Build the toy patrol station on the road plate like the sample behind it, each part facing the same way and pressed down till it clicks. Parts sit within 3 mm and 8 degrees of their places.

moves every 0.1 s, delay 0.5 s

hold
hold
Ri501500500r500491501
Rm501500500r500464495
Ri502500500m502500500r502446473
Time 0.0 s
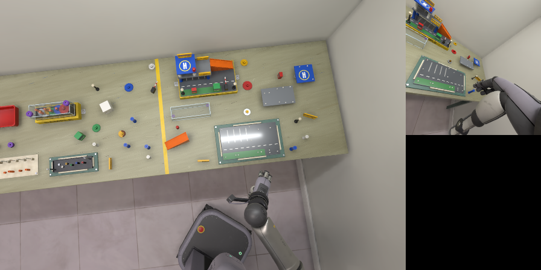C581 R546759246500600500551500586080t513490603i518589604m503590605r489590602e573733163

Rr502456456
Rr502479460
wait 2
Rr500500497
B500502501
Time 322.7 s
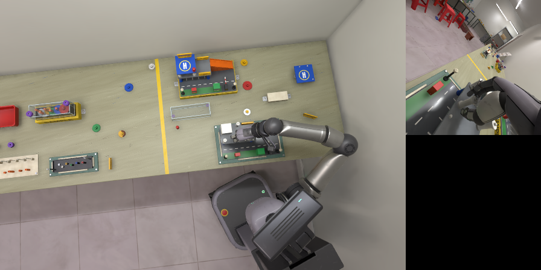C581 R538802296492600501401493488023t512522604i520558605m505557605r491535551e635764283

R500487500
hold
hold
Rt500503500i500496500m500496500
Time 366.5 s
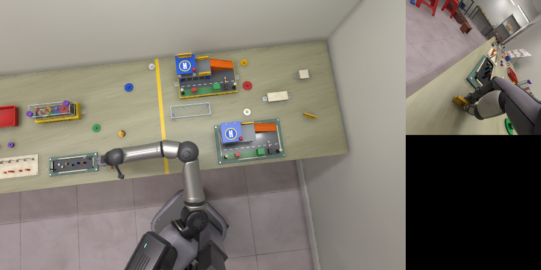C581 R383824270500600500400500494001t512531605i520542606m506546605r492534552e480773277

R535458514500521500500e535488495
R539458516500523500500i497490496r500501498e537490494
R540459517500524499500
R541459517500524499500
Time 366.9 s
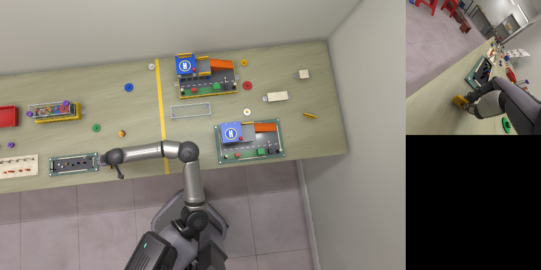C581 R384821270500600500400500495001t512531604i521543606m506546606r492534550e481771277

R541460517500524499500
R541460517500524500500m500492496r500501499
R540461517500524500500
R539462516500524499500
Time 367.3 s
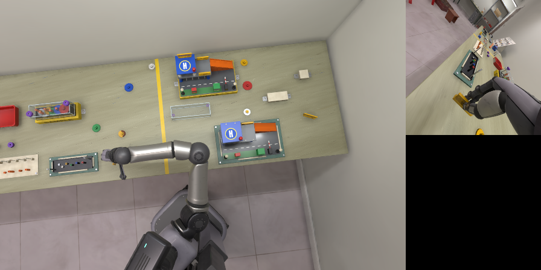C581 R397805276500600500402500521001t513532604i520545606m505545605r492535548e496766275

R533468514500520499500
R526475510500516499500e510500496
R515485506
hold
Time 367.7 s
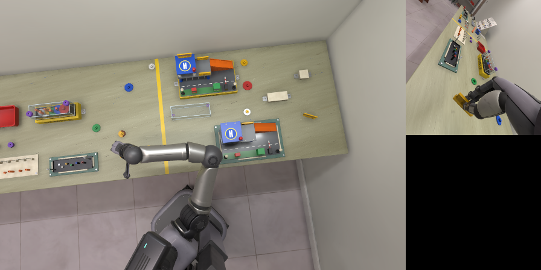C581 R410792281500600500411500546001t513532604i519545606m505545605r492535547e505764272

R501497500501501500500
hold
hold
hold
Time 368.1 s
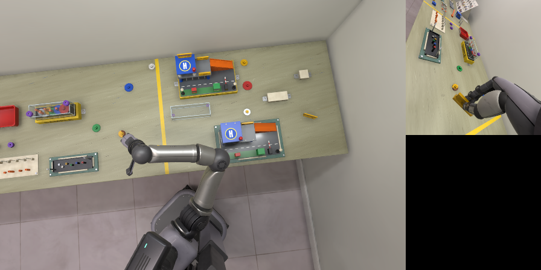C581 R424780287500600500427500569001t513532604i519545606m506545605r492536546e511763269

R499500499 B499497494
B497493482
B496488470
B494484459
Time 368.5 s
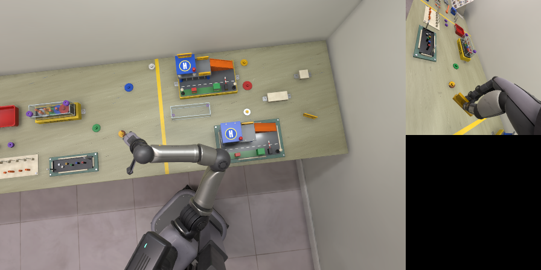C581 R425779287500600500429500570001t513532604i519545606m506545605r492536546e511763269

B492479449
B491476440
B490474433
B489472428
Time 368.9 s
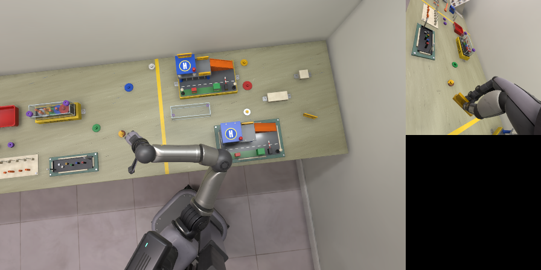C581 R428779289500600500430500572001t513532604i519545606m506545605r492536546e515763268

B488471425
B488471425
B488472426
B489473430
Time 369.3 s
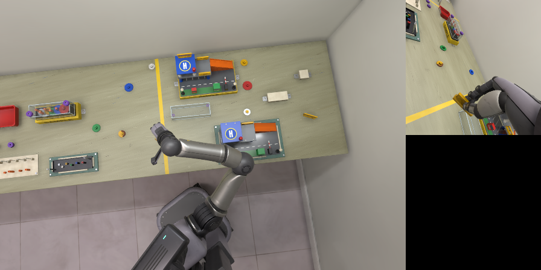C581 R456779298500600500442500582001t513532604i519545606m506545605r492536546e538763264

B490475435
B492477443
B493481452
B495485463
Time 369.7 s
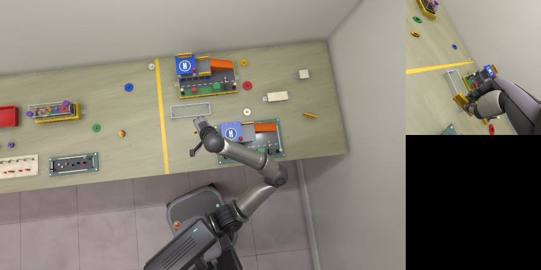C581 R503779303500600500465500594001t513532604i519545606m506545605r492536546e578763248

B496490474
B498495486
hold
hold
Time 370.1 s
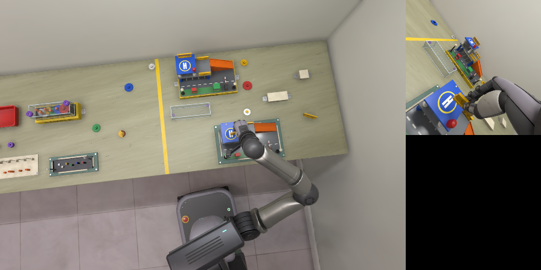C581 R539779299500600500483500599001t513532604i519545606m506545605r492536546e600763232

hold
hold
hold
hold
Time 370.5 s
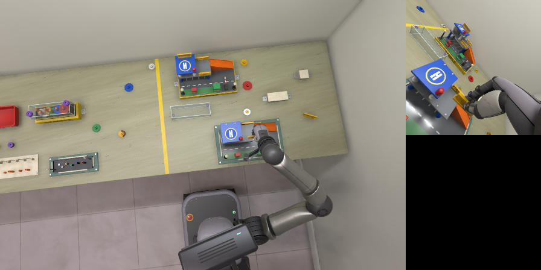C581 R551779295500600500490500599001t513532604i519545606m506545605r492536546e606763226

hold
R498510500
R498522499
R497537500
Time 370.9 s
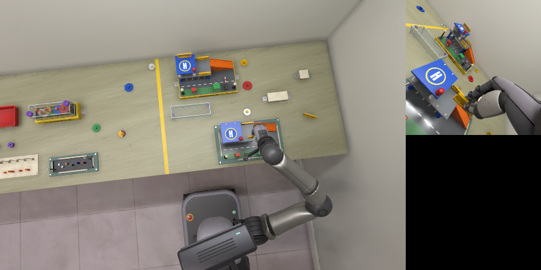C581 R550779296500600500490500599001t513532604i519545606m506545605r492536546e606763226

R497544500
R497542499500499501500
R497533499
R498523499
R499515500
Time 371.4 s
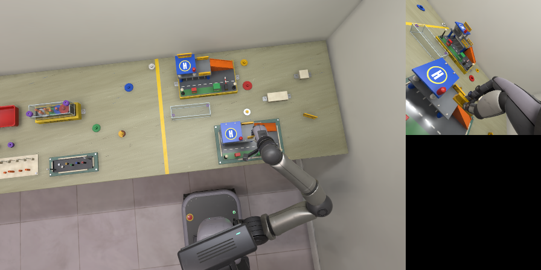C581 R550782296500600500490500599001t513532604i519545606m506545605r492536546e606764226

R499509500
R499505500
hold
hold
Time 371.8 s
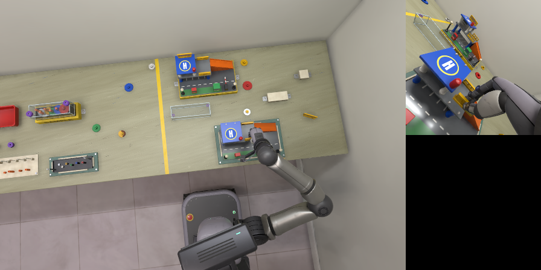C581 R549796296500600500489500599001t513532604i519545606m506545605r492536546e609770225

hold
R500500499501500500500
R500500499503501501500
R500500498504501502500
